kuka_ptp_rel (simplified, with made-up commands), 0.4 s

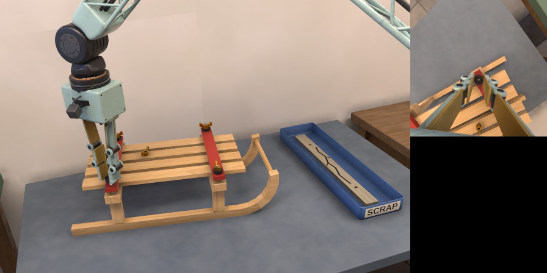R joints -31 47 86 0 47 -81, 784 449 199, 0 0 -100, 93 37 0, 24. Torso joints 146. Base. Camera -97 773 764, 72 -52 -47, -61 -79 -5

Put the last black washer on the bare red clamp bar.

PTP_REL {A1 0.00, A2 0.73, A3 0.19, A4 0.00, A5 -0.92, A6 0.00}
GRIP(0.1)
